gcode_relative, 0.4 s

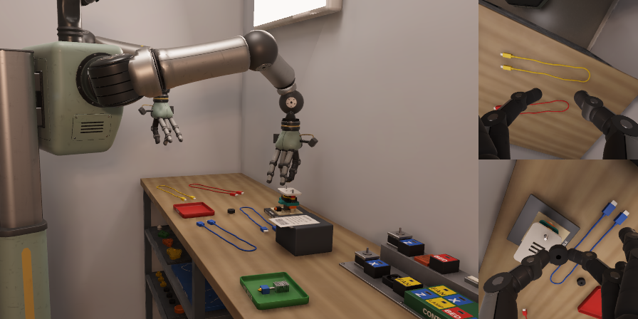R 640 -249 144, 0 0 -100, -97 -26 0, 19, tips 0 -19 144, 23 78 145, 0 18 146, -23 81 144. L 502 305 210, 0 -1 -100, 0 100 -1, 39, tips 0 29 145, 23 -102 129, 0 -28 146, -23 -103 129. Base. Camera -393 -1235 431, 63 76 -16, 77 -64 2

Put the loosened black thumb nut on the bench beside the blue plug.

T1 G91 G1 X-20.8 Y-26.1 Z-0.6 A0.0 B-0.3 C-45.8 S4.3
T2 G91 G1 X0.0 Y0.0 Z0.0 A0.0 B0.0 C0.0 S39.9
